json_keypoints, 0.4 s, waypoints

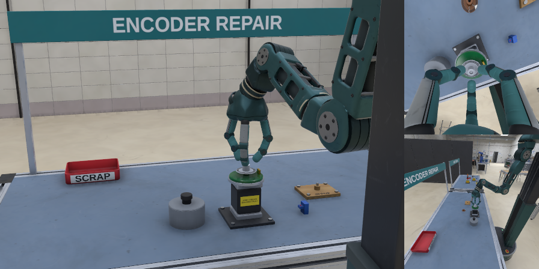R 452 147 155, 0 1 -100, -75 -67 0, 29, tips 0 -23 152, 20 12 153, -20 12 153. Base. Camera -553 331 476, 96 -8 -25, -8 -100 -1
{"arm": {"points": [452.6, 145.5, 274.8, 470.8, 163.0, 154.9, 433.9, 130.1, 154.7], "thumb": [0.0, -22.7, 152.3], "index": [20.0, 11.5, 152.8], "middle": [-20.2, 11.7, 152.6]}, "base": [0.0, 0.0, 0.000]}

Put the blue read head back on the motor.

{"arm": {"points": [455.3, 91.7, 273.8, 474.3, 109.1, 153.9, 436.4, 76.7, 153.6], "thumb": [0.0, -22.3, 151.9], "index": [20.6, 11.3, 152.8], "middle": [-20.5, 11.9, 152.3]}, "base": [-0.2, 0.0, 0.000]}
